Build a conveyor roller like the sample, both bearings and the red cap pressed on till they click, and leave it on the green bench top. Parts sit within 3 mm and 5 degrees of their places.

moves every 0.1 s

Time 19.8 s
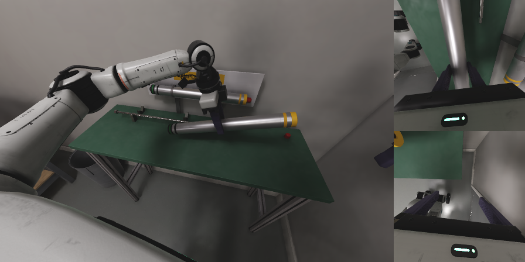C544 R614559283500600500594500466128e633522216 L524589346529596502521491597047e434538323

L454539507501499521500
L457539506500500519500
L466538504500500515500
L477535503500500510500
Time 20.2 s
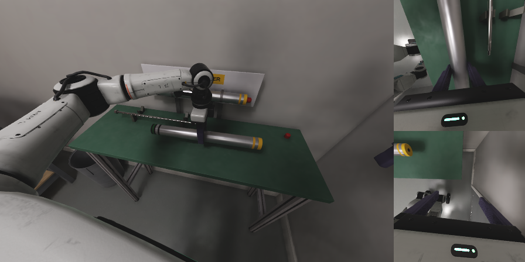C544 R614559283500600500594500466128e633522216 L507607348503600503522497598047e434541323

L490528500
L498520500
L499512500501500500500
L500507500501500501515
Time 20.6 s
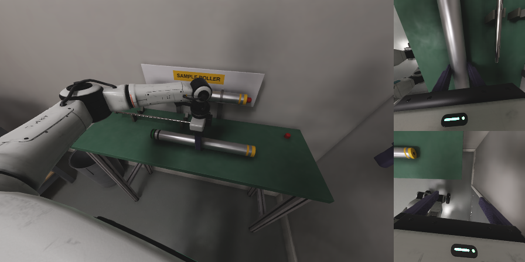C544 R614559283500600500594500466128e633522216 L505616349501600503522497597047e434545322

L501502499500500500513
hold
hold
L499501500
hold
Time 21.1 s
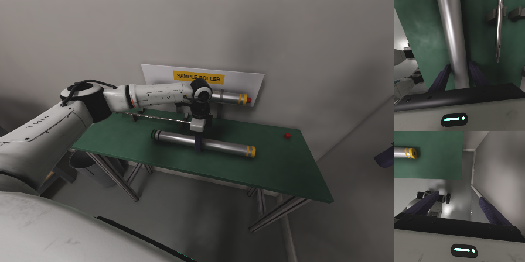C544 R614559283500600500594500466128e633522217 L506616349501600503522497597060e434545323

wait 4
L500501500
hold
hold
hold
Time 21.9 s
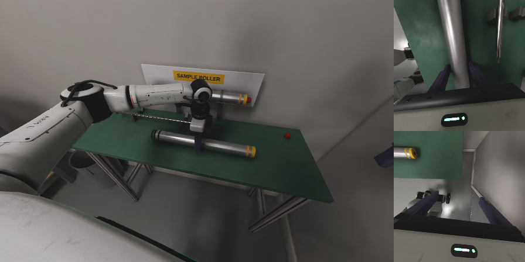C544 R614559283500600500594500466128e633522217 L506617349501600503522497597060e434545323

R500504507501503500460 L500492500
R500509517503506499460 L500483500
R500515529505510498460 L496473502
R500521539506514497500 L489468504501500500476
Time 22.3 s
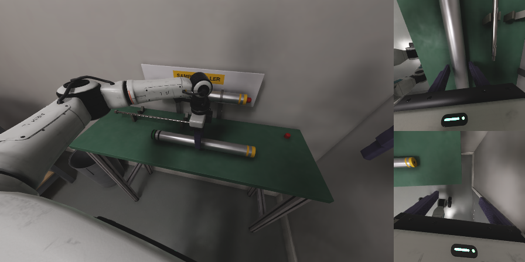C544 R614563290502600504591500458122e632523220 L505610349501600503522497597060e433542323

R500525546507516497460 L475474512503500499500
R500526548508517496460 L461484520505500499500
R499525549509518495464 L453491525506500499500
R500525549509518495500e490502528 L450494527506500499500e459494487
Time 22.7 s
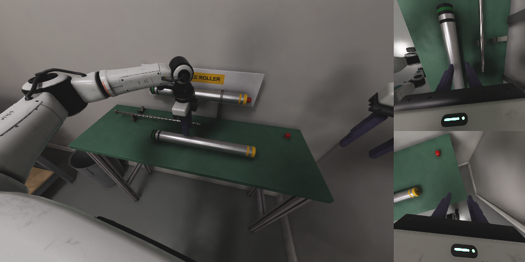C544 R614574311510599513577501436046e630525232 L489601357502599511522489597036e419539320

R501526549508517495500 L449495527506500499500
R502525550507517494500 L448494527506500499500
R501525550507517492500 L448495527506500499500
R501525549508516491500 L448495527507500499500
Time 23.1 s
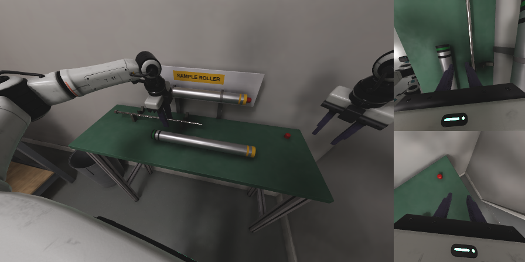C544 R614585333523596518557502418046e621527249 L466599369504598520522480595036e402537312

R502524548508515490500 L450495527507500499500
R503523547507514488500 L453497527506500499500
R502523545505510487500 L465504526505499499500
R501523542504507487500 L478510524
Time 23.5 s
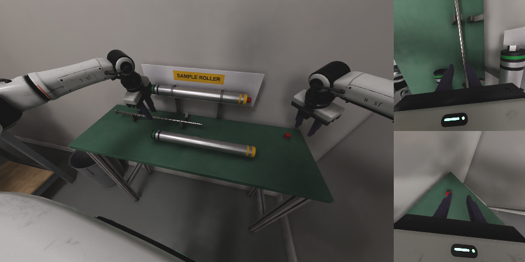C544 R615595351540590520541502409046e605532267 L448598380506596528521471593036e393538305

R502523533504504488500 L491511518501500500500
R501523521503501491500 L500510511
R501519510 L502505505501500500500
R501513504
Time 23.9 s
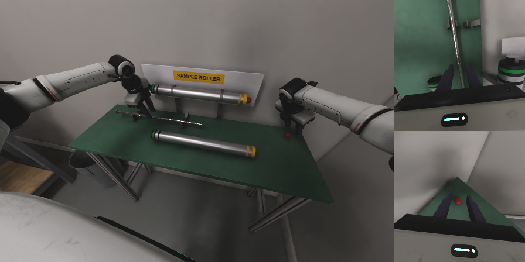C544 R615606363553582520536500407046e591539276 L444602387507595530521469593036e395539306

R500506501 L500500500
hold
R500500500
hold
R501501500
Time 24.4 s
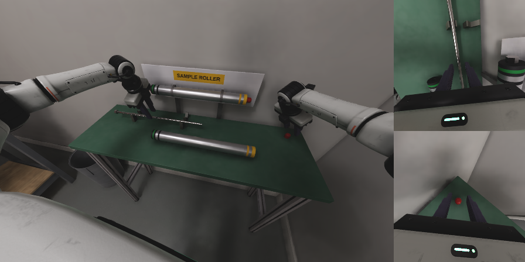C544 R615608363553582521537500407046e591540276 L444602387507595530521469593036e395540306

R500504500 L500504501
R500509500500500500494 L501509502
R500515501 L501514504
R500519501 L501517506
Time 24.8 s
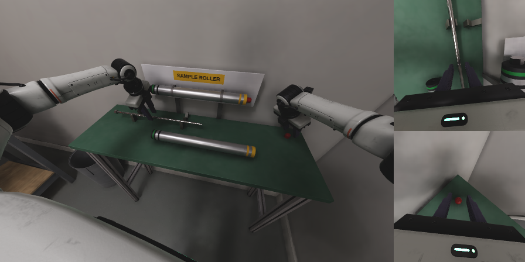C544 R615612364553582521537500407040e590543276 L445606388507595530521469593036e396541307

R500517500 L501515505
R500510500 L501510503
R500505499 L500504502
hold
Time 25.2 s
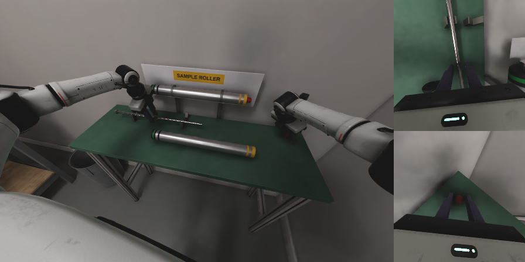C544 R615617363553582521537500407040e589545276 L445610389507595530521469593036e397542308

hold
R501499500500500500472 L500500500500500500464
hold
R500500500
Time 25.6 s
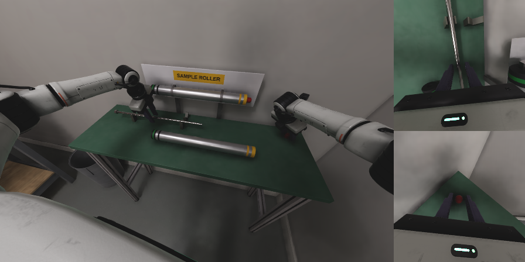C544 R616617363553582521537500407040e589545276 L445611390507595530521469593036e397542308

hold
hold
hold
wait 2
R500494500 L500495501
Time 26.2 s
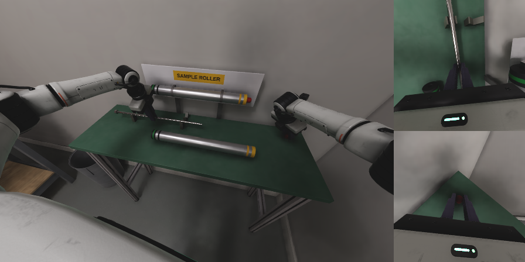C544 R615617363553582521537500407023e589545276 L445611389507595530521470593011e397542308

R499488499500500501500 L499490499
R495483494499502506500 L493485491
R490481487499504513500 L484485483
R484485479499507521500 L470488479
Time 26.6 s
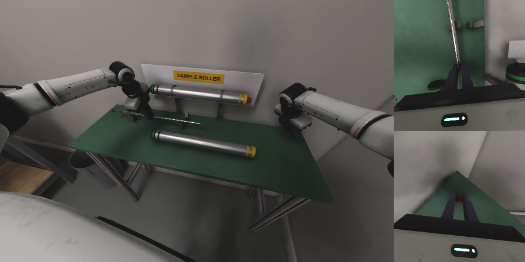C544 R613610361546587519534503406023e594540274 L441606385507595530521469593011e393541304

R478492474498509528500 L459494479
R474496473497509531500 L451498486
R472498474497509532500 L446499495
R471500475497509532500 L443500499
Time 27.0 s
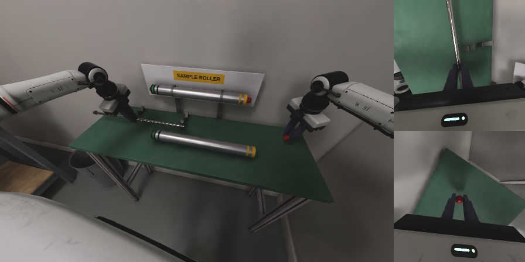C544 R602607349506599513517512402023e606540266 L420605379507595530521469593011e381539292

R470501477497509532500 L443500499
R469502479497509532500 L443499499
R468503481498509533500 L444499498
R468504483498510533500 L450502498500500501500
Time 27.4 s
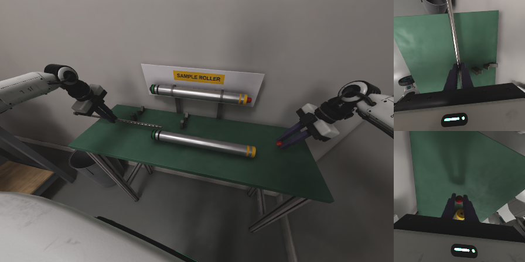C544 R591608341466594511500512401023e615548257 L398606379508595530521469593011e377539285

R468505485497510532500 L460506499
R468507487497509530500 L476515499
R470508490498508527500 L491520499
R474509494499506520500 L499517498
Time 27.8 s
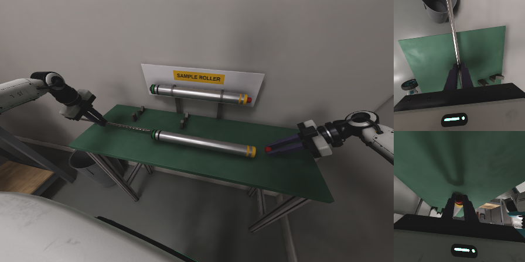C544 R576610335430569516482504402023e618561248 L383611378507595530522469593011e376539284

R479511498500503512500 L502511499
R485509500500501505500 L501505499
R491506501
hold
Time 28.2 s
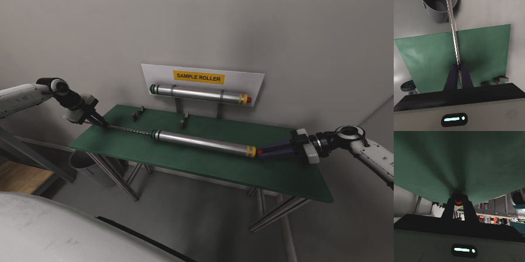C544 R568614334420557519477500403023e616566247 L383616378507595530522469593011e376540284

hold
hold
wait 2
R501501499 L501498500
hold
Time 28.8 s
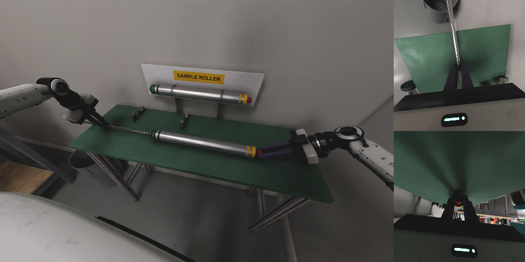C544 R568614334420558519477500403023e616566247 L383616378507595530522470593011e376540284

hold
hold
R499499500 L502498499
R497499501 L505498499
R496499501 L508499498
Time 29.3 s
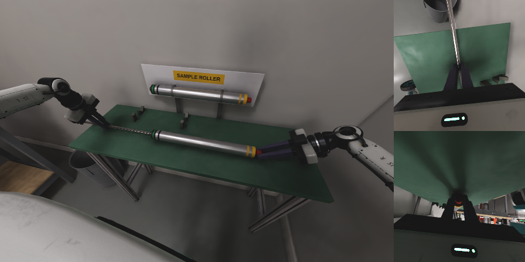C544 R567614334420558519477500403023e616566247 L385616378507595530521469593011e376540284

R497500501 L512499496
L517499495
R500500500 L523498494500501499500
L532498492
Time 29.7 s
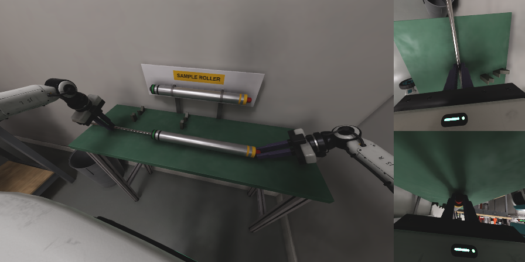C544 R566614335420558518477500403023e616566247 L394616376507595530522469593011e376539283

L541499490
L547499489
L549499488e503498506
L550498488e504499509
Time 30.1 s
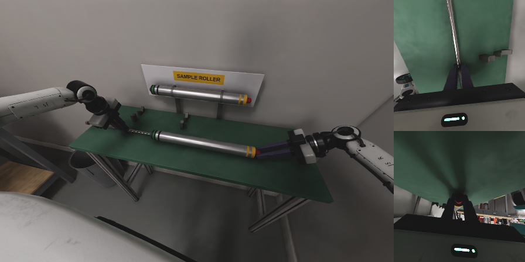C544 R566615335420558519477500403023e616567248 L415617371507595530521469593011e376540284

L550498488e507501513
L548499488
L544499489500501498500
L539499490500501497500
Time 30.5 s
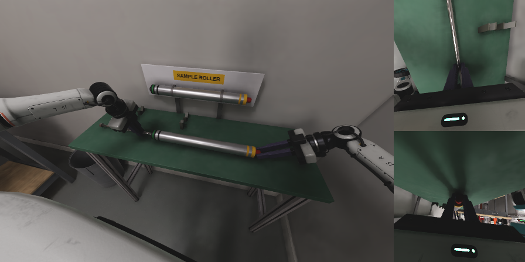C544 R566614335420558519477500403023e616566247 L433616367507595530521469593011e380540290

L533499492499501497500
L523498495
L514499496500500499525
L508499498
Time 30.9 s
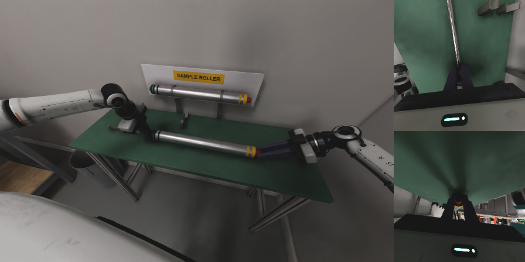C544 R566614335420558519477500403023e616566247 L444616364509595529521469593011e383542294

hold
hold
L499501499
hold
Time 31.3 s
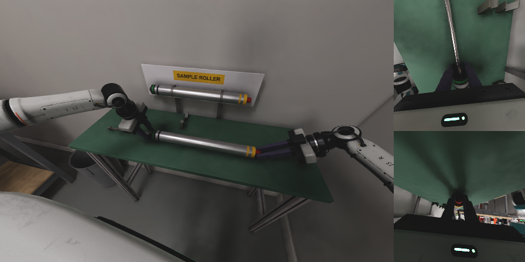C544 R566614335420558519477500403023e616566248 L444616364510595530521469593036e383542294

L497501500
L483501504498500501500
L466501508497500501500
L452501511496500501500
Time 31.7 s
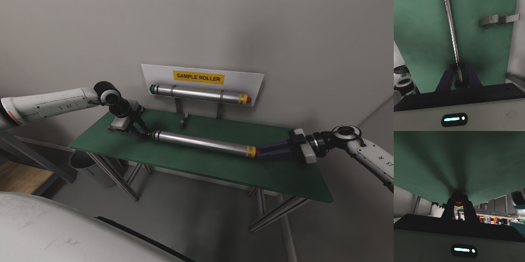C544 R566614335420558519477500403023e616566248 L434616366509596527521472594036e381541292

L444501512495500502500
L441500513495500503500
L441500513496500503500
L441501513496500502500
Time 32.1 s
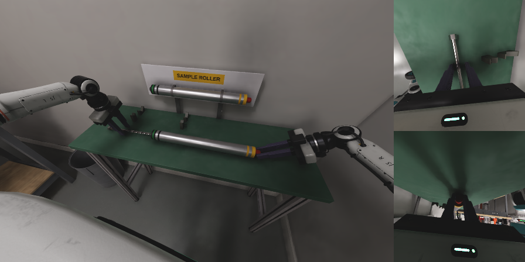C544 R566614335420558519477500403023e616566248 L408617372506598519522480595036e379540289

L442501513495500502500e504498506
L450501512496500503500
L460500509497500503500
L478500504
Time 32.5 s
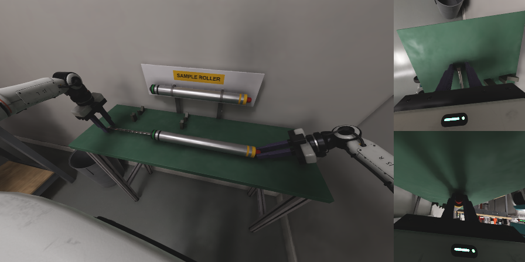C544 R566614335420558519477500403023e616566248 L387617376504599513523486596036e382540293

L493500502
hold
hold
hold
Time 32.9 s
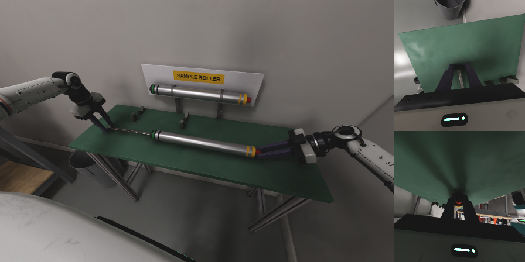C544 R566614335420558519477500403023e616566248 L387617377503599513523486596036e382541293

hold
hold
R499500500 L500500501
hold
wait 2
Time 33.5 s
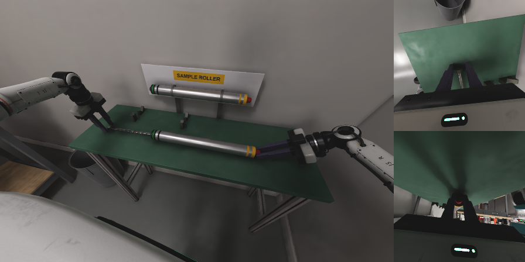C544 R566614335420558519477500403023e616566248 L387617377503599514523486596036e382541293

L503500499
L506500498
L507500498
L507500498
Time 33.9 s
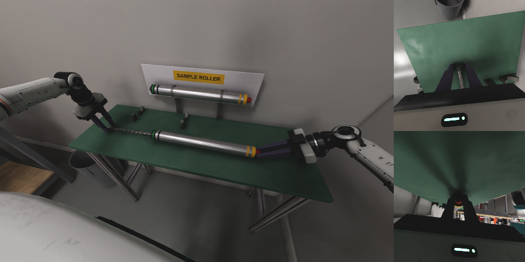C544 R566614335420558519477500403023e616566248 L390617376503599514523486596036e382540293

hold
hold
L500500500
L500500500500500500464
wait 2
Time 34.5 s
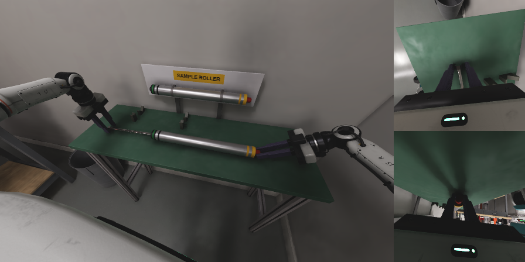C544 R566614335420558519477500403023e616566248 L390617376503599514523486596036e382540293

hold
hold
hold
L504499499
L510497497
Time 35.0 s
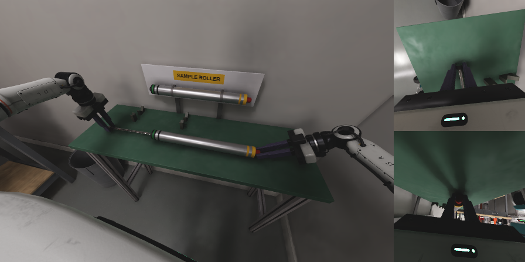C544 R566614335420558519477500403023e616566248 L390617376503599514522486596022e382540292

L523495495
L534494492
L543495490
L549497488
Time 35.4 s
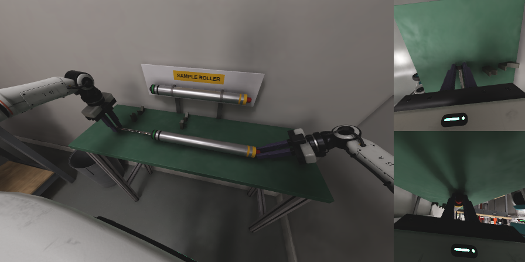C544 R566614335420558519477500403023e616566248 L401615373502599514522486596022e381540292

L552500488
L552501488
L546501489
L538502491e508498510
